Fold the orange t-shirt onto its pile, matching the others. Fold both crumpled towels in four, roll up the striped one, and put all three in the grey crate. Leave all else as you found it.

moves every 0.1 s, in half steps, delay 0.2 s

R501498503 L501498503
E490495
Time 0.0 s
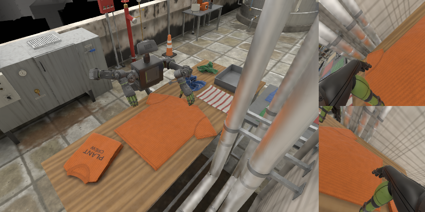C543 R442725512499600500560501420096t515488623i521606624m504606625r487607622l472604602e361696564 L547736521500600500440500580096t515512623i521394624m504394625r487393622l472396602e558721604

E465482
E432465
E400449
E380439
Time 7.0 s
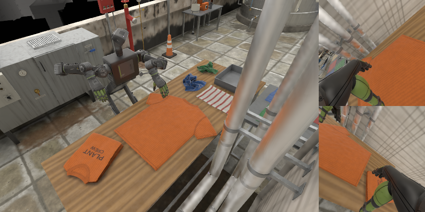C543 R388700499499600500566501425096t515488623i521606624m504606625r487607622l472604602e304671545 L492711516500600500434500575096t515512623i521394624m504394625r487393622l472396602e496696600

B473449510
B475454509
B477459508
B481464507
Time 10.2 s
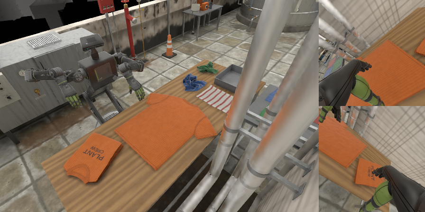C543 R348700487499600500571501429096t515488623i521606624m504606625r487607622l472604602e261671527 L450711509500600500429500571096t515512623i521394624m504394625r487393622l472396602e449696594

hold
hold
R518504501t500501500i500499500m500498500r500498500l500499501 L506500525t500499500i500501500m500502500r500502500l500501501e518498520
R538512499t500505501i500497501r500495500l500497502 L514504550t500495501i500503501r500505500l500503502e538496541
R558522500t500504501i500497501m500496500 L526510578t500496501i500503501m500504500e558494571
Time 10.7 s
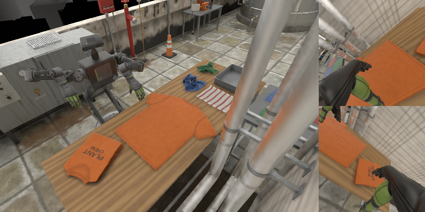C543 R348700487499600500571501429096t515488623i521606624m504606625r487607622l472604602e262670527 L450711510500600500429500571096t515512623i521394624m504394625r487393622l472396602e451696595

R571530498t500510502i500493501m500498500r500494500l500495502 L530516595t500490502i500507501m500502500r500506500l500505502e560504582
R575538496498500499500t500519503i500489502m500496501 L530522599t500481503i500511502m500504501e555522584
R573542495t500505500i500496500m500495500r500495500l500499501 L528528594t500495500i500504500m500505500r500505500l500501501e545530578
R569544494i500498499r500496500l500498502 L527530588i500502499r500504500l500502502e537530578
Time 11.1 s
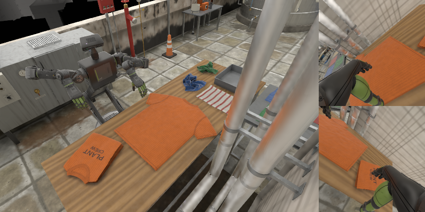C543 R361706486499600500571501430089t515497625i521598626m504603625r488600622l472599605e272660523 L455714527501600500429500571089t515503625i521402626m504397625r488400622l472401605e464698612

R564548494t500496498m500491499r500495500l501494503 L525536587t500505498m500509499r500505500l501506503e533532582
R561550495t500501499i500497499m500495500r500495500l501497501 L524538584t500499499i500503499m500505500r500505500l501503501
R559550495t500504500i500495500m500495500r500495500l500495502 L525540580t500496500i500505500m500505500r500505500l500505502
R556554496t500505500i500494500m500495500r500495500e562504470 L524544573t500495500i500506500m500505500r500505500l500504501
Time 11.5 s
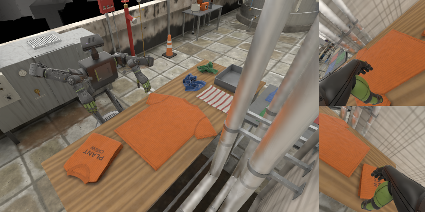C543 R376717484499600500571501430079t515500624i521594625m504594625r488594622l473594607e287654519 L461721546500600500429500571079t515500624i521406625m504406625r488406622l473406607e471705631

R553556497t500505500i500494500m500495500r500495500l500495501e553524457 L522546569t500495500i500506500m500505500r500505500l500506501
R549558496t500505500i500494500m500495500r500495500e548536454 L521550566t500495500i500506500m500505500r500505500l500503500
R545558494t500505500i500494500m500495500r500495500l500497500e549534461 L519550562t500495500i500506500m500505500r500505500l499501499
R541562494t500505500i500495500m500495500r500495500l499501499e549538464 L518552560t500495500i500505500m500505500r500505500l499498499
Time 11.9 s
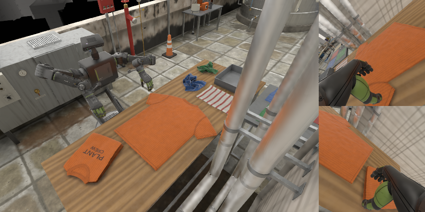C543 R389730483499600501571501430067t515506624i521587625m504588625r488587622l473587610e300658510 L466732561500600500429500571067t515494624i521413625m504412625r488413622l474415610e473711649

R538562495t500504500i500495500m500495500r500495500l499497499e549536469 L518554555t500496500i500505500m500505500r500505500l499503498
R535564495498500499500t500504500i500496500m500495500r500495500e551530477 L519558551t500495500i500504500m500505500r500505500l499502498
R534566494t500504500i500495500m500495500r500495500l499501499e553528481 L516562547t500496500i500505500m500505500r500505500l499504498
R531572495t500504500m500495500r500496500l499510498 L514570543499500502500t500496500m500505500r500504500
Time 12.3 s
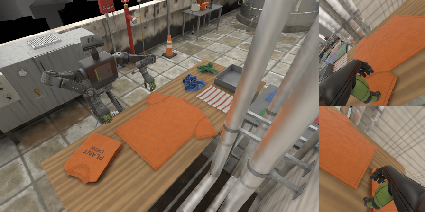C543 R398744482499600501571501430054t515512624i521580625m504582625r488581622l473581611e311665504 L471744574500600500429500571055t515489624i521420625m504418625r488419622l473420611e471716665

R526574495t500504500i500496500m500495500r500496500l500509499 L513574538t500496500i500504500m500505500r500504500l500502500
R518564497t500504500i500498500 L510564529t500496500i500502500
R511546497t500506500i500497500m500499500r500499500l501499500 L506546517t500494500i500503500m500501500l500501500
R504522498t501514498i500493499m500497499l500499500 L502522508t500486498i500507499m500503499
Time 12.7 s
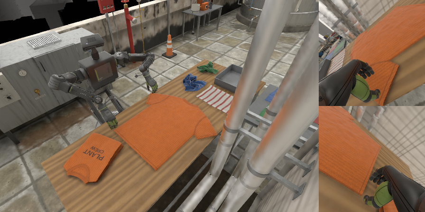C543 R404758481500600500571500430045t515516624i521576625m504576625r488576622l472589609e320670501 L474758582500600500429500571045t515484624i521424625m504424625r488424622l472422609e468718675

Rt500503500i500498500m500499500l500490500 Lt500497500i500502500m500501500
Rt499496500i500503500l499491501 L499498502t500504500i500497500
Rt499493501
Rl500496500
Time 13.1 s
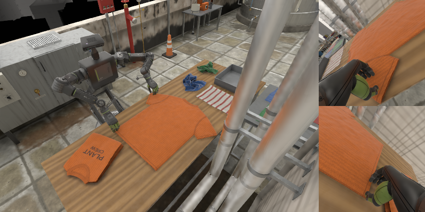C543 R406764480500600500571500430033t516525624i521571625m504574625r488575622l473583609e323674499 L475764584500600500429500571032t515475624i521429625m504426625r488425622l472423609e467720678

hold
L497496501
R497496501
hold
hold
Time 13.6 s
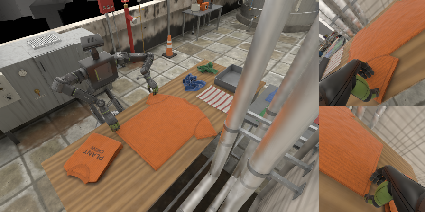C543 R406764480500600500571500430040t515519624i521575625m504574625r488575622l472577610e323674499 L475764584500600500429500571040t515481624i521425625m504426625r488425622l472423609e467720678

hold
R499510502 L497508501
R501520503 L497520501
R501524503 L497526501
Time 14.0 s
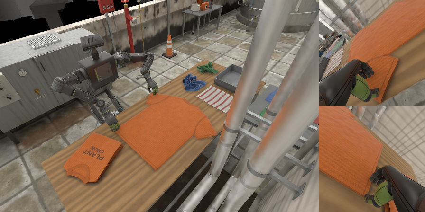C543 R406764480500600500571500430040t515519624i521575625m504574625r488575622l472577610e323674499 L475764584500600500429500571040t515481624i521425625m504426625r488425622l472423609e467720678

R501522503 L500522500
R501514503 L497512501
R500502500 L497502501
hold
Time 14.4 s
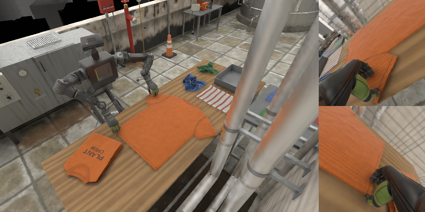C543 R406770481500600500571500430040t515519624i521575625m504574625r488575622l472577610e325677498 L475770584500600500429500571040t515481624i521425625m504426625r488425622l472423609e466721678

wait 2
R497502501 L500502500
R497506501 L500504500
L497504501
hold
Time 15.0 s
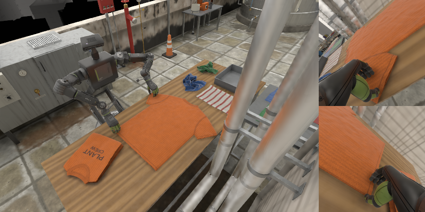C543 R406770481500600500571500430040t515519624i521575625m504574625r488575622l472577610e325678498 L475771584500600500429500571040t515481624i521425625m504426625r488425622l472423609e466722678

hold
hold
R499502502 L499500502
R500504500 L499502502
hold
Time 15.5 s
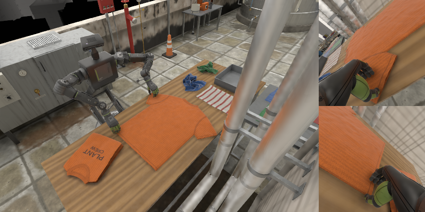C543 R406771481500600500571500430040t515519624i521575625m504574625r488575622l472577610e325678498 L475771584500600500429500571040t515481624i521425625m504426625r488425622l472423609e466722678

hold
hold
R496502502 L497502501
R497504501 L497504501
hold
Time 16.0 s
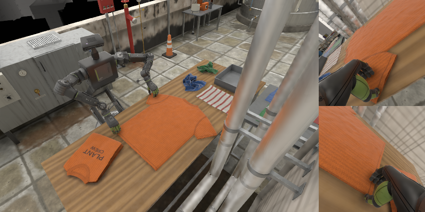C543 R406772481500600500571500430040t515519624i521575625m504574625r488575622l472577610e326679498 L475772584500600500429500571040t515481624i521425625m504426625r488425622l472423609e466722678

hold
Lm500499500
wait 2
R497502501 L498502499
R497504501 L500504500t499500501
L499504502m499499501
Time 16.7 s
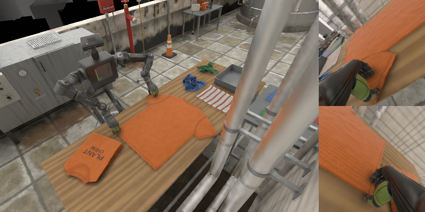C543 R406772481500600500571500430040t515519624i521575625m504574625r488575622l472577610e326679498 L475772584500600500429500571040t515481624i521425625m504426625r488425622l472423609e466722678

R499500502 Lt500496500i500501500m500500501r500505500l500505500
L499504502t500492499i500503500m500502500r500506500l500506500
hold
Lt500496499m500502500r500503500l500503500
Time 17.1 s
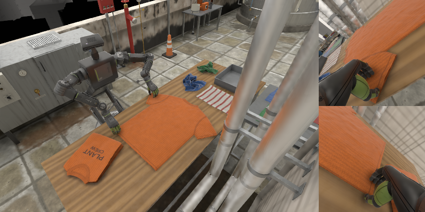C543 R406773481500600500571500430040t515519624i521575625m504574625r488575622l472577610e326680498 L475772584500600500429500571039t515480625i521426625m504426625r488428622l472426609e466722678

Ri500499501 Lr500502500l500502500
R497502501m500501501 Lt500501500l500502500
R497504501 Lt500502500
R499506502
hold
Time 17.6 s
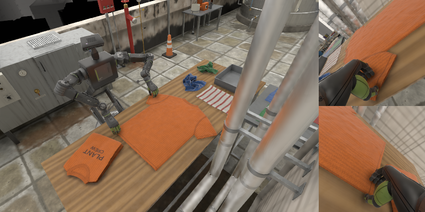C543 R406773481500600500571500430040t515519625i521574626m504574625r488575622l472577610e326680498 L475773584500600500429500571032t515475624i521428625m504428625r488432622l472430609e466722678

hold
Rt500501500i500498500m499500500r500495500l500495500 Lt500500501m500501500
R497504501t501506499i500495499m500499500r500492500l500492500 Lt501494500i500504500m500502500
Rt500501500i500498500m501500500r500497500l500497500 Lt501488498i500507499m500504499
Rt500506499i500495499m500498500r500496500l500496500 Lt501487497i500508499m500505499r500502500l500501500
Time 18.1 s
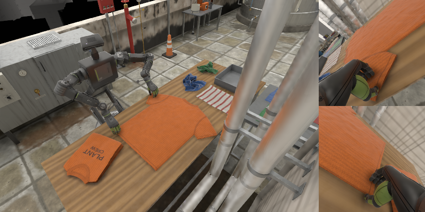C543 R406773481501600500571499430039t515520624i521573626m504573625r488572622l472574610e326680498 L475773584500600500429500571033t515476624i521428625m504428625r488433622l472431609e466722678

Rt500502500i500498500m500497500r500501500l500501500 Lt501492498r500503500l500503500
Rt501510498i500494499r500497500l500498500 Lt500498500m500503500r500503500
R496502502t501519495i500489498m500495499l500498500 Lt500503501i500501500m500501501r500503500l500503500
Rt502521494i500487497m500495499r500497500l500496500 Lt500504502
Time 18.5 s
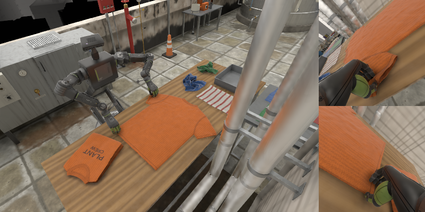C543 R407773481501600500571499430031t515524624i521570625m504571625r488568622l472570610e326680498 L475773584500600500429500571015t516464622i521434624m504433624r488434622l472432609e466723678

Rt501510497i500492498r500497500l500496500 Lt500505502i500500501r500502500l500502500
Rt500499501i500498500m500498500r500496500l500496500
Rt499493503i500501501m500499501r500496500l501496500 Lt499504501i500499501r500499500l501500500
Rt499493503r500497500 Li500500501r500498500l500498500
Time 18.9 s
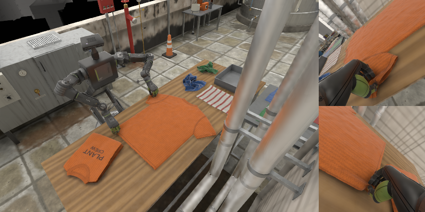C543 R406773481500600500571500430004t517543619i521559623m504566624r488565622l472566610e326680498 L475773584500600500429500571018t516467623i521435625m504434625r488438622l472435609e466722678

Rr500497500l500498500 Lt499503500r500497500l500497500
Rt500499501m500499501l500498500 Lr500501500l500501500
Rt500504499i500498500m500498500 Lt500494499i500504499m500501500r500504500l500504500
Rm500497500 Lt501487497i500507498m500503499
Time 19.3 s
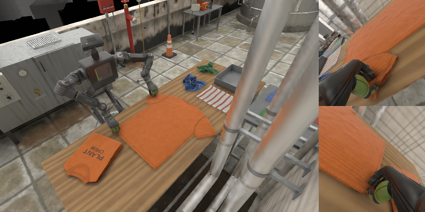C543 R406773481500600500571500430011t516536622i521560624m504565624r488560622l472563610e326680498 L475772584500600499429500571021t515470624i521435626m504434625r488435622l472434609e466722678

Rt500502500r500499500l500499500 Lt502481495i500510497m500504499
Rt500501500i500498500 Lt502483494i500510497m500505499
Rt500505498i500496499m500497499r500498500l500498500 Lt502487495i500509497m500505499r500502500l500501500
Rt501509497i500495498m500496499 Lt502486494i499510497m500505499l500502500
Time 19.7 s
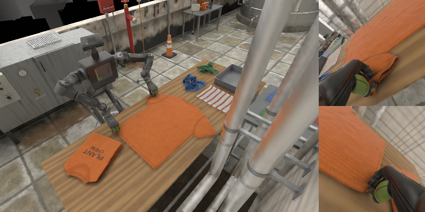C543 R406773481500600500571500430006t516539622i521558624m504563624r488559622l473561610e326680498 L475773584500600500429500571005t516458621i521441624m504437624r488440622l472438609e466723678

Rt502516493i500491496m500494498 Lt502483492i499512496m500504499r500502500l500502500
Rt502518492i499490496m500494499r500499500 Lt502482491i499514495m500504499r500502500l500502500
Rt502518492i499488496r500499500l500499500 Lt502482491m500504499r500502500l500502500
Rm500496499r500498500l500498500 Lt502481491i500515495r500502500l500502500
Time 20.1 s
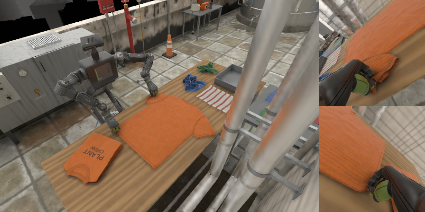C543 R406773481500600500571500430000t516544620i521557623m504558623r488557622l472559610e326680498 L475773584500600500429500571000t516455621i521441624m504442623r488442622l472440609e466723678

Rt503518491i500486495m500496498r500498500l500498500 Lm500504499
Rt503518491m500495498r500497500l500497500 Li499516495r500502500l501502500
Ri499485495 L497502501t502481491i498517494m501504499
Lt502480490m501504498r500502500l500502500
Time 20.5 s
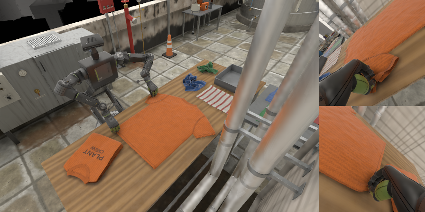C543 R406773481500600500571500430000t516547620i522556624m504556623r488555622l472557610e326680498 L475773584500600500429500571000t516454621i522441625m504444623r488444622l472442609e466722678

Rt503516493i498485494m501495499r500499500 Li499517493m500505498l500502500
Rr500498500l500499500 Li499518493m500505498
Rt503514493i498487494m501494498l500498500
Ri498486494r500498500 Lt503479489r500501500
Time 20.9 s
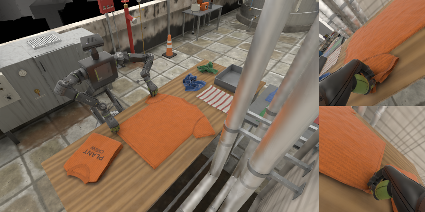C543 R406773481500600500571500430000t515551619i522554624m504555624r488553622l472555610e326680498 L475773584500600500429500571000t516454621i521441625m504444624r488446622l472445609e466722678

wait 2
L499502502
R497494501 L499496502
R497488501 L498490503
R497478501 L496480502
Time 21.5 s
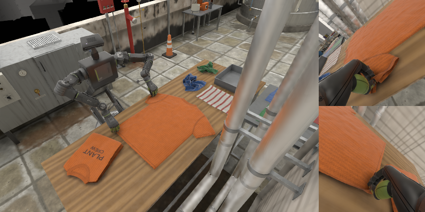C543 R406773481500600500571500430000t515551619i521555625m504555624r488551622l472553610e326679498 L475772584500600500429500571000t516454621i521441625m504444624r488447622l473445609e466722678

R496472502 L495472504
R495472504 L494470506
R493478508 L494472506
R489482510 L490476508
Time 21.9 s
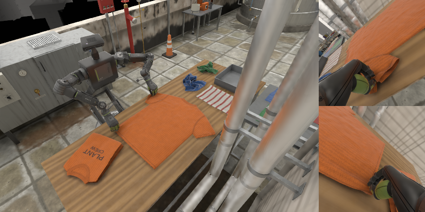C543 R406769481500600500571500430000t515551619i521555625m504555624r488551622l472553610e324676499 L474768585500600500429500571000t516454621i521441625m504444624r488447622l473445609e466721679

R486484512 L487476511
R485486514 L484476516
R484488516 L483478518
R484492516 L485484517
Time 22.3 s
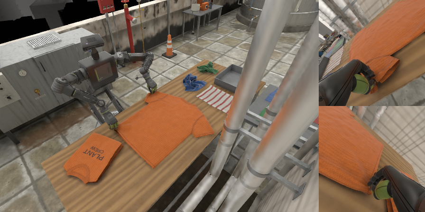C543 R404765483500600500571500430000t515551619i521555625m504555624r488551622l472553610e321674499 L472763587500600500429500571000t516454621i521441626m504444624r488447622l473445609e466719681

R488494512 L487490511
R493498508 L491494507
hold
hold
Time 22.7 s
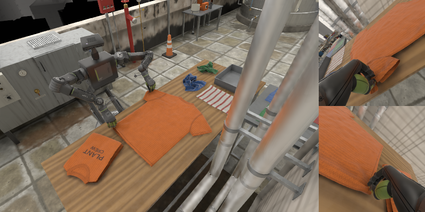C543 R401764486500600500571500430000t515551619i521555625m504555624r488551622l472553610e319674499 L470761589500600500429500571000t516454621i521441626m504444624r488447622l473445609e465717683

hold
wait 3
R494498506 L495498504
R489498510 L489496510
R485498514 L484496516
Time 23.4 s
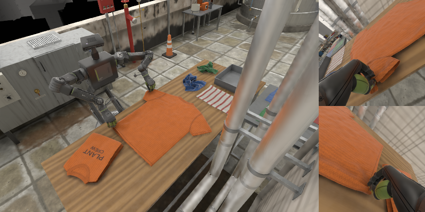C543 R401764487500600500571500430000t515551619i521555625m504555624r488551622l472553610e318674499 L469761590500600500429500571000t516454621i521441626m504444624r488447622l473445609e465717683

R481496517 L480496518
R479496520 L479494520
R479498520 L479494520
R479498520 L479496520
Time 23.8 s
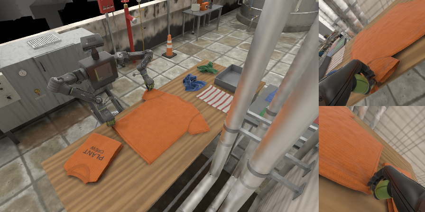C543 R397764490500600500571500430000t515551619i521555625m504555624r488551622l472553610e315673499 L466760593500600500429500571000t516454621i521441626m504444624r488447622l473445609e464716686

R479498520 L481496521
R479498520 L479496520
R479498520 L479496520
R484498516 L484496516
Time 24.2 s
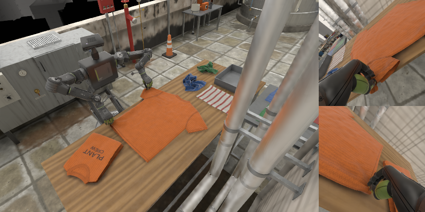C543 R393764494500600500571500430000t515551619i521555625m504555624r488551622l472553610e312674499 L462760597500600500429500571000t516454621i521441626m504444624r488447622l473445609e462714689

R488498512 L491498511
R491498507 L495498504
hold
hold
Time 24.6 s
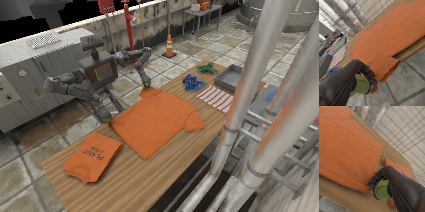C543 R390763497500600500571500430000t515551619i521555625m504555624r488551622l472553610e309674500 L459759600500600500429500571000t516454621i521441626m504444624r488447622l473445609e461713692

R500498500
L499498502
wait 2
B495500500
B483500500
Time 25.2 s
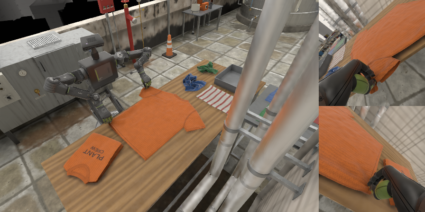C543 R390763497500600500571500430000t515551619i521555625m504555624r488551622l472553610e309674500 L459759600500600500429500571000t516454621i521441626m504444624r488447622l473445609e461713692

B471500499
B467500499
B476500500
hold
